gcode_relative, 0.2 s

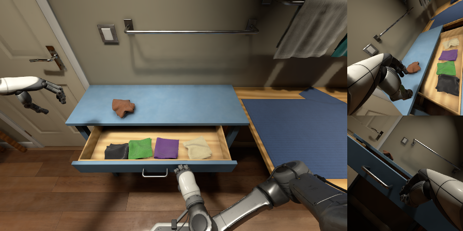R 386 -23 752, 59 15 -79, 77 20 61, 0, tips 18 47 133, 26 58 135, 6 54 134, -11 55 131. L 527 447 1042, 13 -11 -99, -76 63 -17, 47, tips 13 -19 134, 25 -82 135, 7 -82 135, -11 -83 131. Base. Head 0 47. Camera 133 2 1412, 68 0 -73, 0 -100 0

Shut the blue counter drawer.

T1 G91 G1 X3.5 Y-0.3 Z0.3 A0.0 B-0.5 C-0.5 S0.0
T2 G91 G1 X0.0 Y0.0 Z0.0 A0.0 B0.0 C0.0 S46.4
